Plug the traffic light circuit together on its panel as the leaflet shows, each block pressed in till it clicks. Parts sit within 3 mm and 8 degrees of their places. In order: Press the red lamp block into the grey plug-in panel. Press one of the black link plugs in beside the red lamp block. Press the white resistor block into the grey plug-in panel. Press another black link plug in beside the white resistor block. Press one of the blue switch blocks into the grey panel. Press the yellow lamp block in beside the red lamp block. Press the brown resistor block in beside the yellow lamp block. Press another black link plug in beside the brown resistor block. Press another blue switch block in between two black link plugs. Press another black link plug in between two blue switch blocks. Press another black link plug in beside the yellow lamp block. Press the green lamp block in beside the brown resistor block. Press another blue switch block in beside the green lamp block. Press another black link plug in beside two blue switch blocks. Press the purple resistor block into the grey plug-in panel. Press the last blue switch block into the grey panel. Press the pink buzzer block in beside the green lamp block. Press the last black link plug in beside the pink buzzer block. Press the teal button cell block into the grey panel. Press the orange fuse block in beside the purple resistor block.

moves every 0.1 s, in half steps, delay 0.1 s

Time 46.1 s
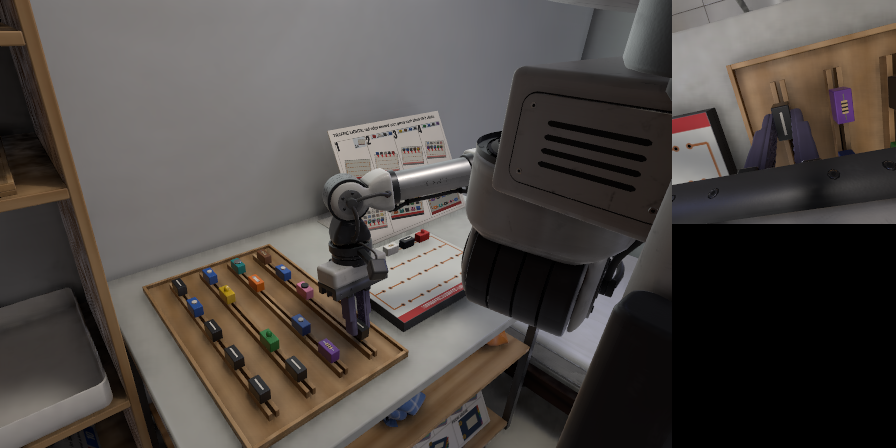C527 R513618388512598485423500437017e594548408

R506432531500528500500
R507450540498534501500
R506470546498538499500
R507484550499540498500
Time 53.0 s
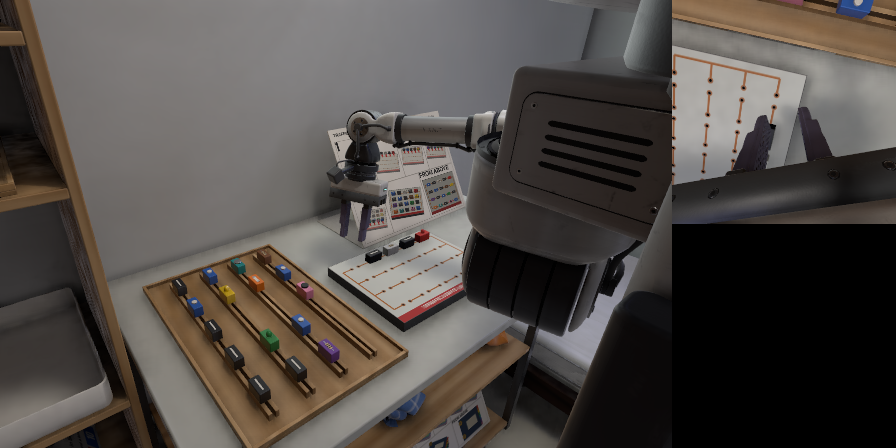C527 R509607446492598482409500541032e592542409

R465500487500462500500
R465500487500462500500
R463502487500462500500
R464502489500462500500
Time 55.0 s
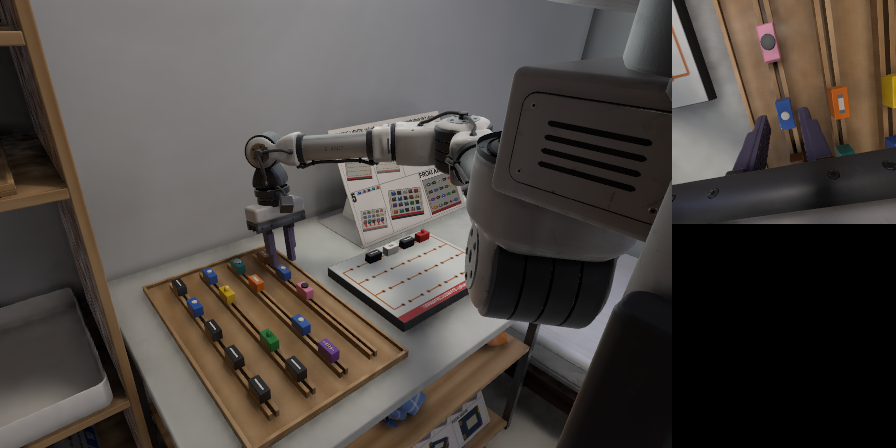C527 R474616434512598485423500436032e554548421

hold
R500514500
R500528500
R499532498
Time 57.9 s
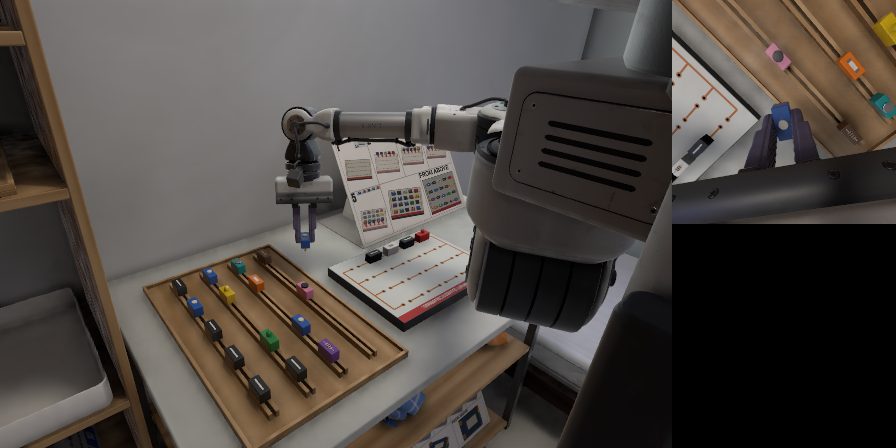C527 R487604436502598480401500490017e570542418

R535496507500538500500
R535496507500540500500
R535496507500540500500
R535498507498538501500
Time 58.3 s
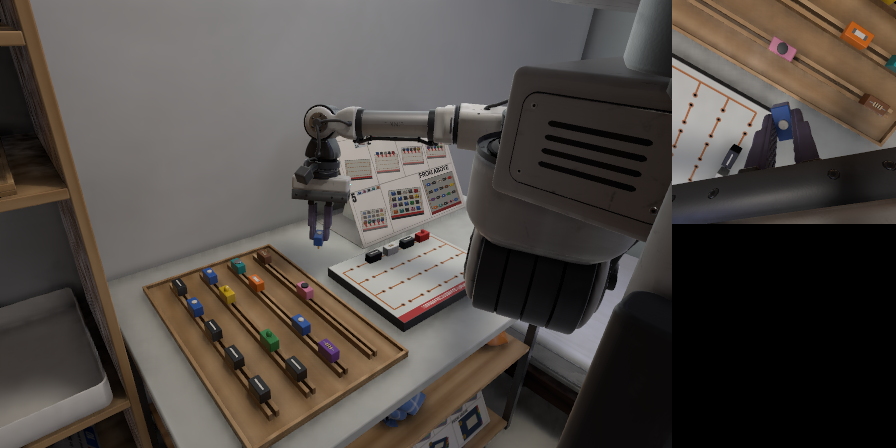C527 R494603438496598481402500518017e579541415

R534500510498538501500
R536500509500538500500
R536502509500538500500
R536504509500538500500
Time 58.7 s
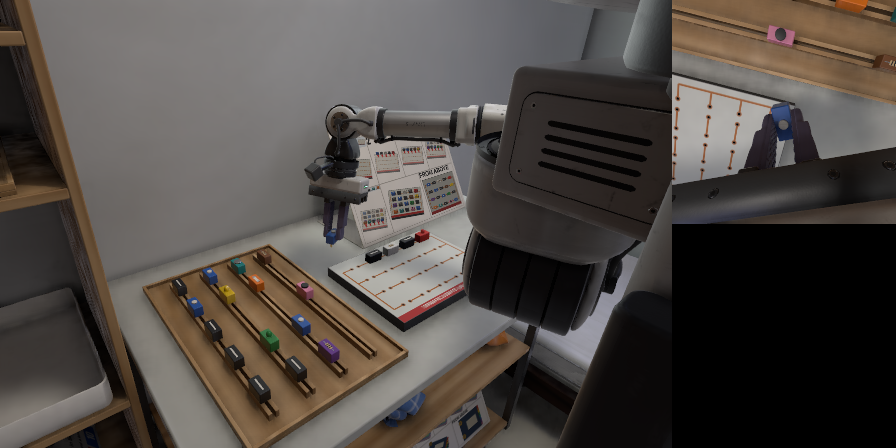C527 R501603440491598482410500544017e587541411

R535506507500538500500
R533512508500538500500
R531520508500538500500
R527536507500534500500
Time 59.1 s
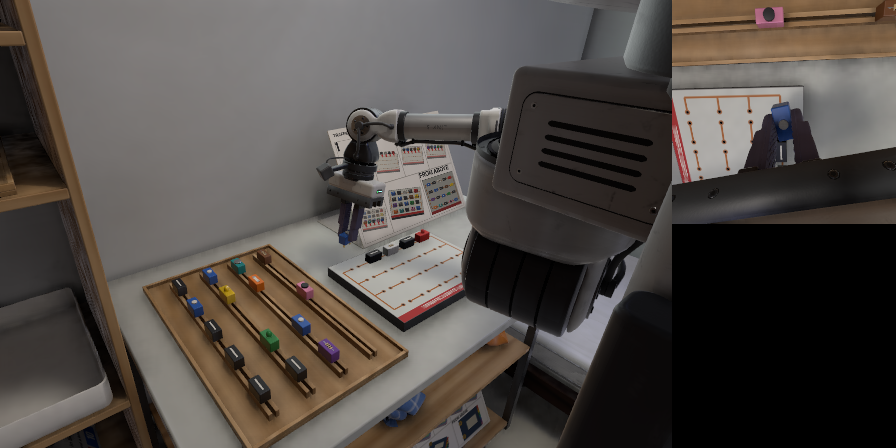C527 R507604441487598485423500564017e595540407

R524550506500528500500
R515550502500516500500
R506542500
R500524500
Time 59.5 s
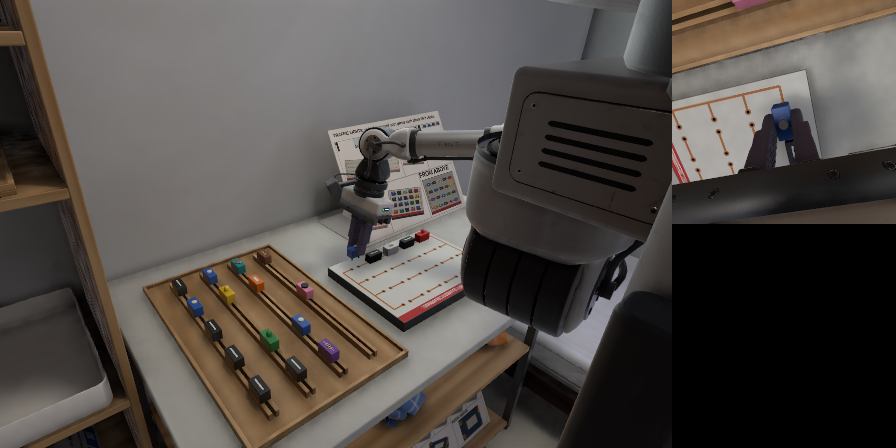C527 R512614442484598487438500578017e600544404

hold
hold
hold
R500502500
R502506499
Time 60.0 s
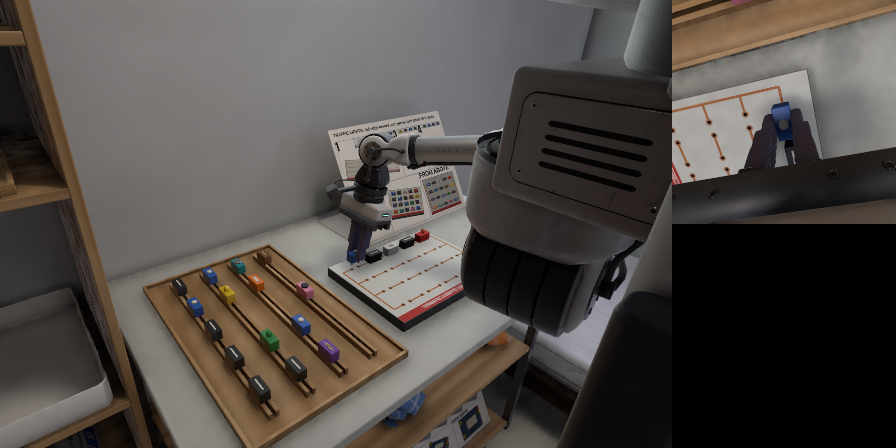C527 R512616442484598488438500578017e599545405

R502510499
R500512500
R500514500
R500514500
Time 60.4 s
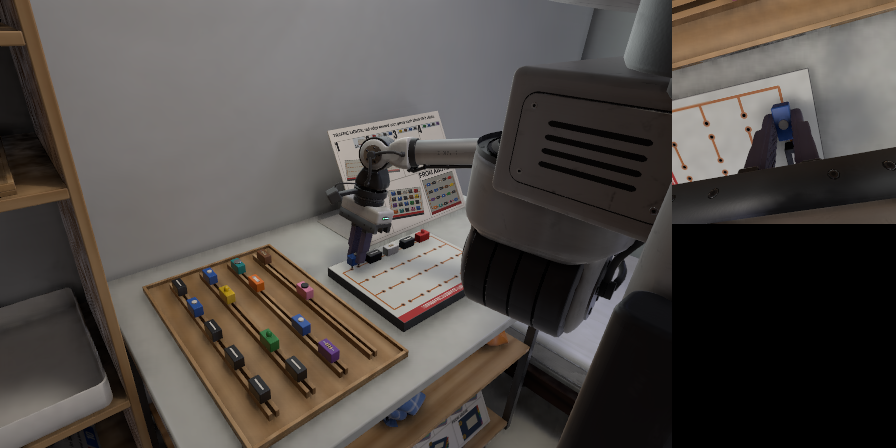C527 R512618442484598488437500578017e599546405

R500512500
R500512500
R500512500
R500512500
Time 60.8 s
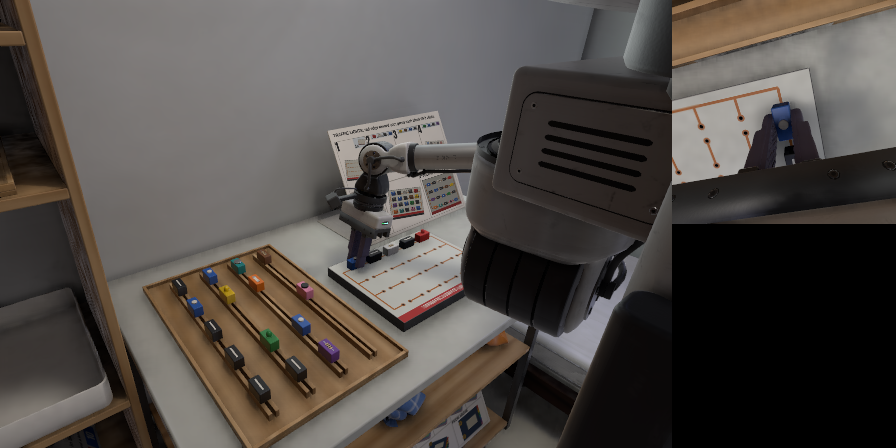C527 R512621442484598488438500578017e599547405

R500510500
hold
hold
R500502500500500500500
hold
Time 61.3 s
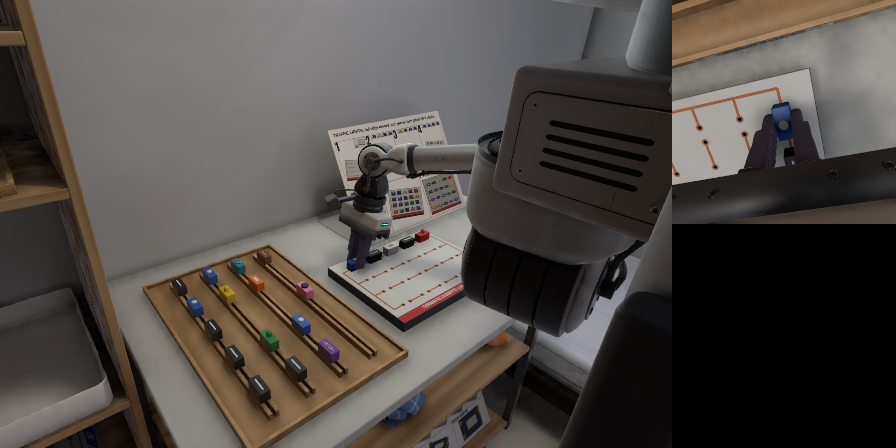C527 R512621442484598487438500578017e599548405

hold
hold
R500500500
hold
hold
hold
R500500500500500500515
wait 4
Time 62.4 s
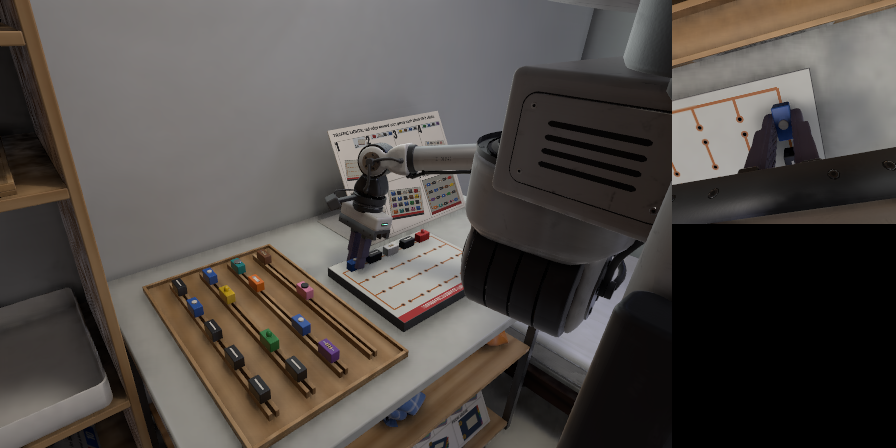C527 R512621442484598487437500578017e599548405

hold
R500496500
R500478500
R498456499
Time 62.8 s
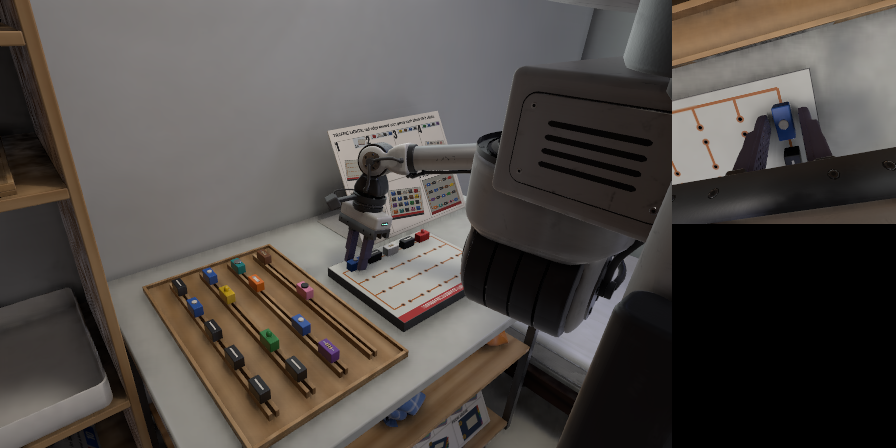C527 R512621442484598487437500578032e599548405

R483438492500492500500
R467436484500480500500
R455452479500470500500
R454474477500464500500
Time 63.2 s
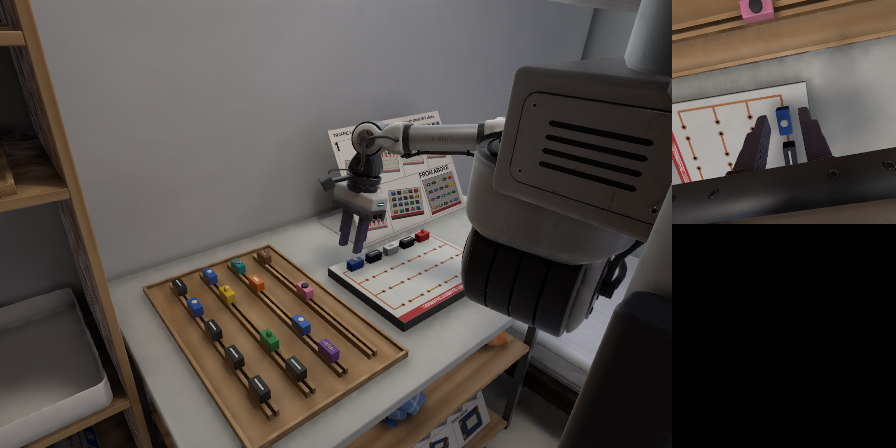C527 R508609440485598487431500572032e597542406

R454490477500462500500
R453494480500462500500
R452496478500462500500
R452498478500462500500
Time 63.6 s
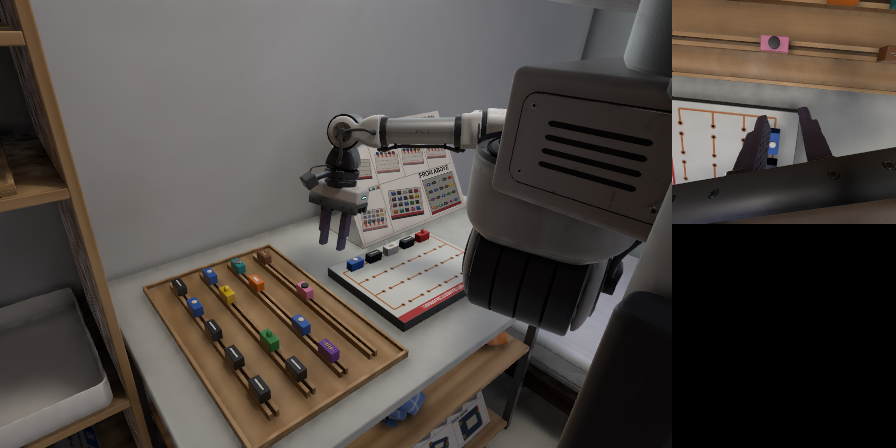C527 R498606436490598483414500551032e589541410

R452498478500462500500
R452498478500462500500
R452500478500462500500
R453502480500460500500
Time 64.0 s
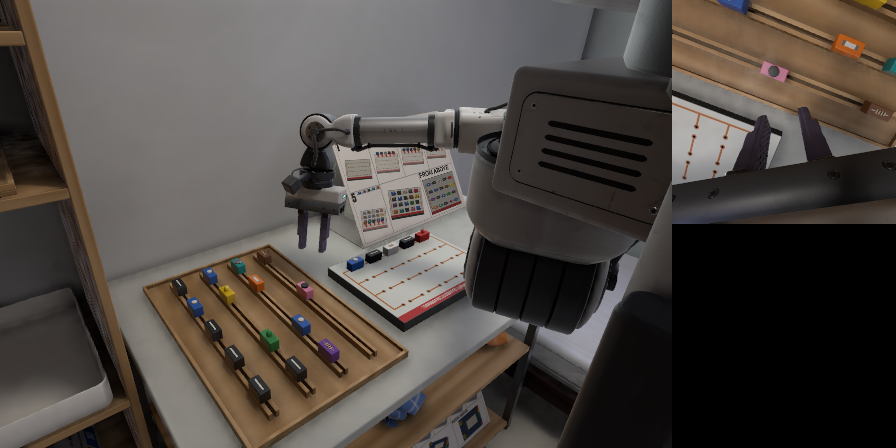C527 R490606432494598481404500529032e580542415

R455502479500460500500
R452502478500462500500
R452502478500462500500
R453502480500462500500
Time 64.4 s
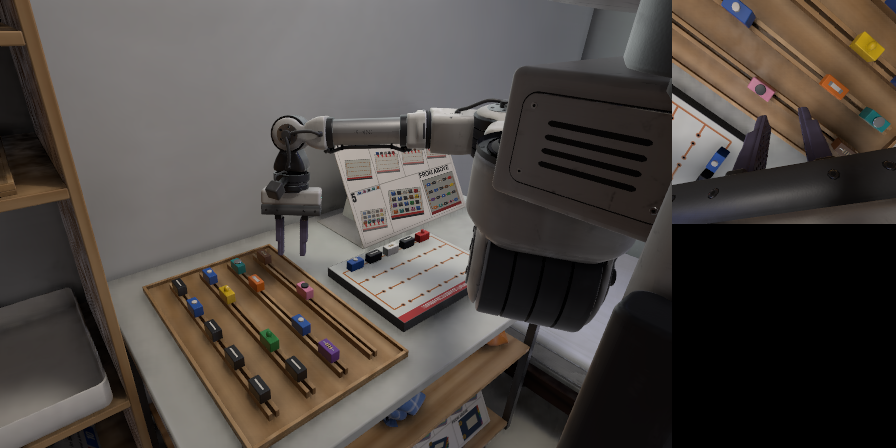C527 R479606426500598480400500498032e569543418

R455504479500462500500
R455506479500462500500
R453508480500462500500
R453508480500462500500
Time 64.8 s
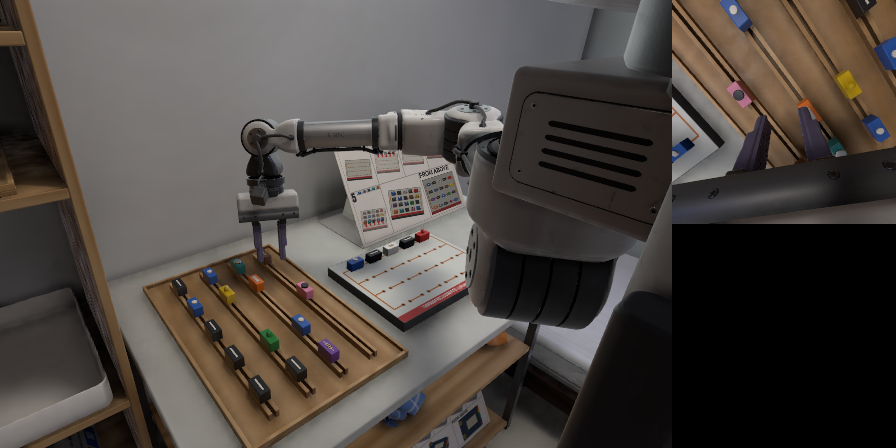C527 R469607422506598481404500471032e557544420

R453508480500462500500
R453510480500462500500
R444514476501464502500
R439522473501470502500
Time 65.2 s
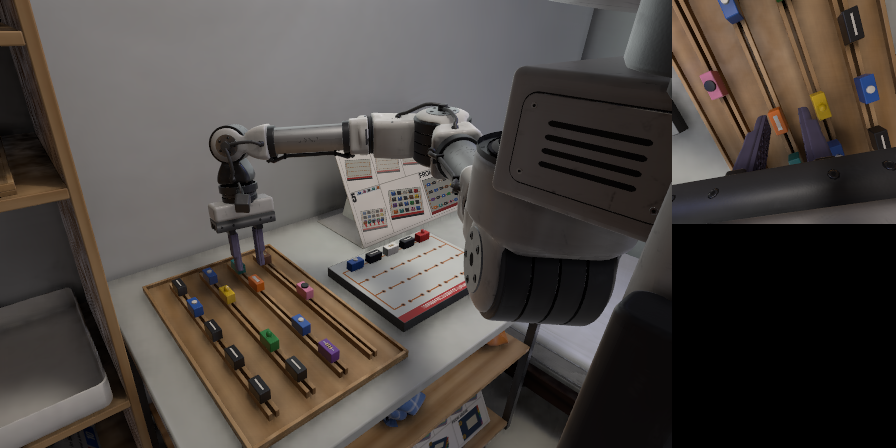C527 R459609418511598483416500446032e545545421

R448530477500482500500
R465536485502492499500
R481526493
hold
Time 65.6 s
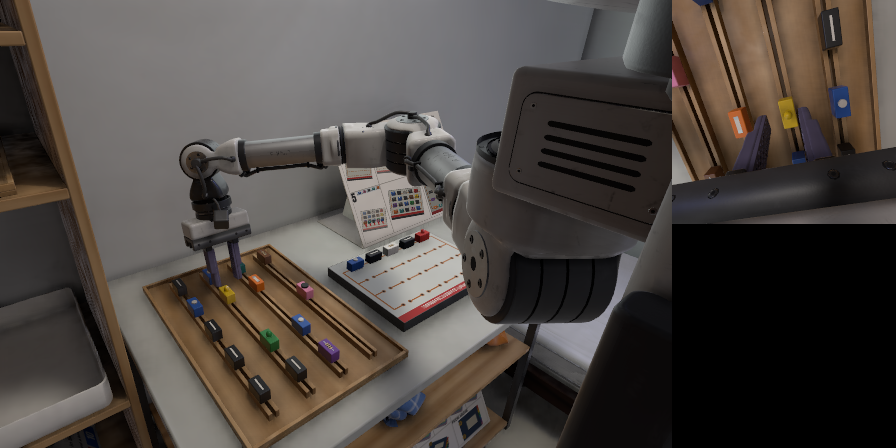C527 R450615414513598485423500436032e533548420

hold
hold
R500512500
R500526500
R500532500
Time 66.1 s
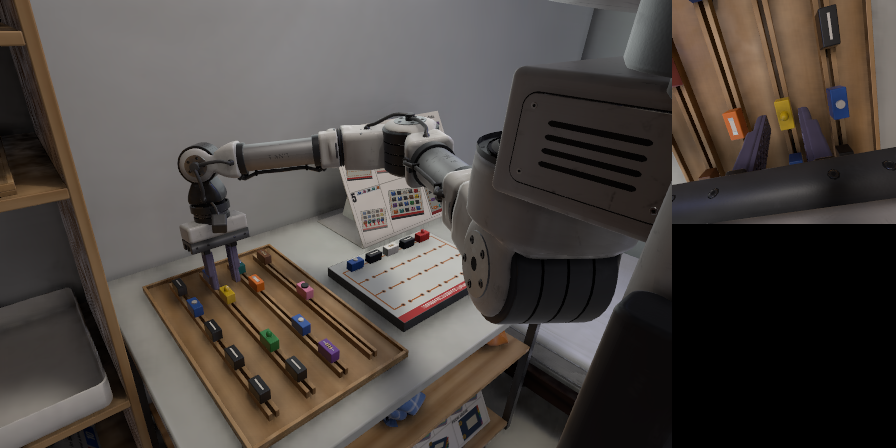C527 R449616414512598485423500437032e532549420

R500526500
R500518500
R500510500
R500504500
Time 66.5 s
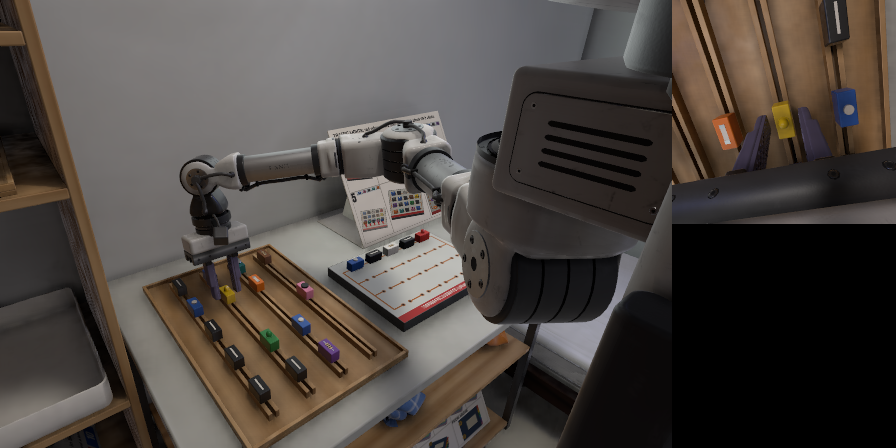C527 R449622414512598485423500437032e532552420

hold
R500500500500500500468
hold
hold
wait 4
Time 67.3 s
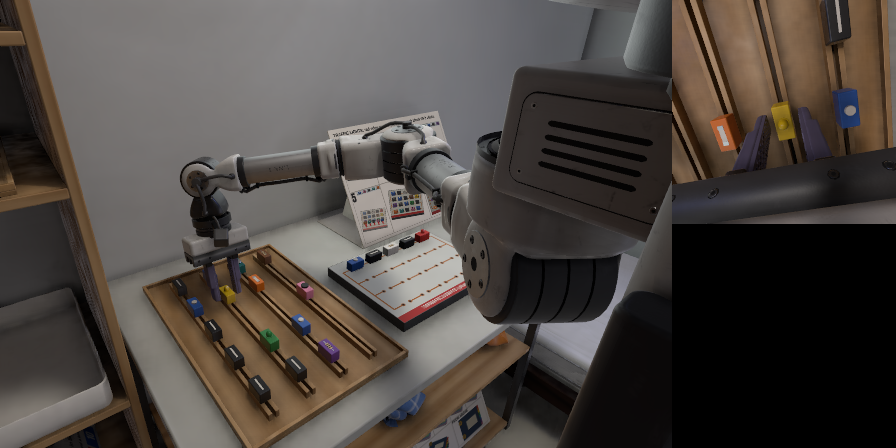C527 R449622414512598485423500437031e532552420

hold
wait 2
R500496500
R500476500
R502452501
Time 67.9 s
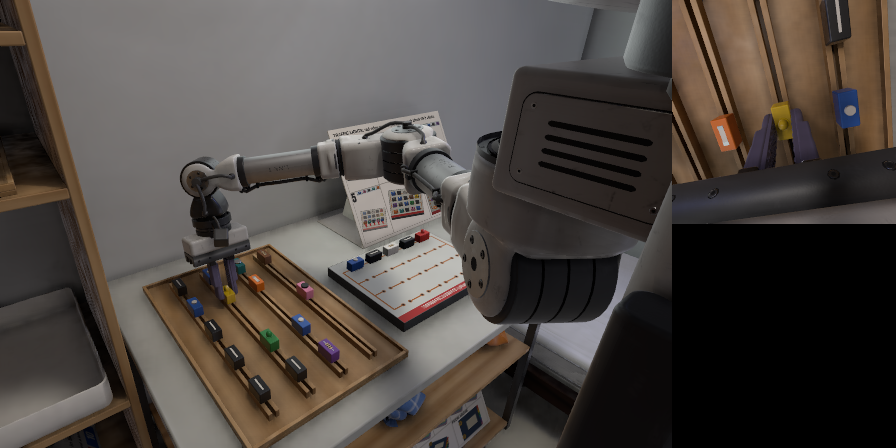C527 R449622414512598485423500437017e532552420

R514430507500504500500
R533424514500510500500
R557438526498520501500
R576462537498530501500
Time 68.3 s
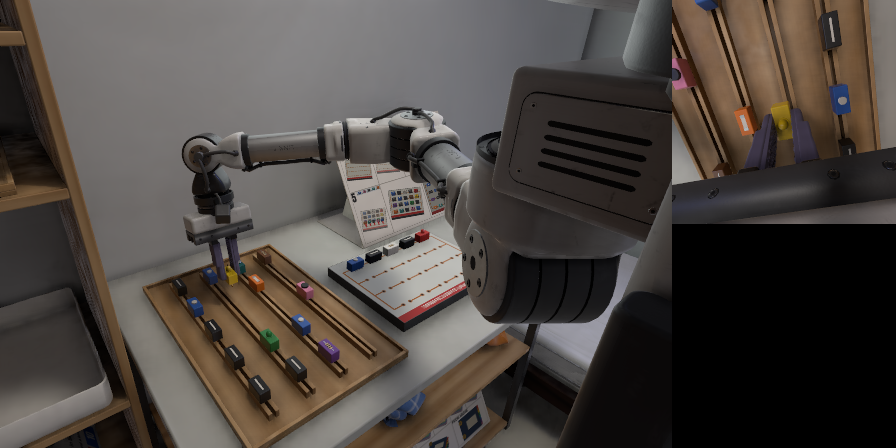C527 R452610415512598485421500439017e536546420

R588480542498536499500
R592486541499538498500
R592488541499538498500
R592490541500538500500
